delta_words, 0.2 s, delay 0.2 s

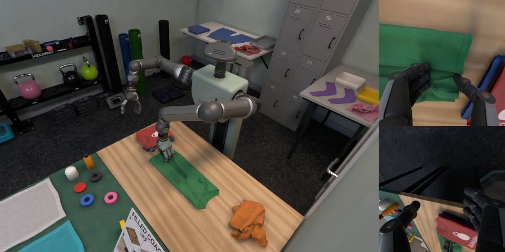R -384 924 1185, -14 91 -39, 70 37 61, 89, tips 0 -54 145, 23 52 147, 0 52 147, -23 53 147. L -119 996 857, 0 100 1, -69 -1 72, 46, tips 0 33 145, 23 -31 147, 0 -30 146, -23 -31 147. Base. Camera 1824, 2 66 75, 100 -3 0

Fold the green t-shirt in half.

R right 0 open 1t500500500i500500500m500500500r500500500 L down 9 close 1t500500500i500500500m500500500r500500500
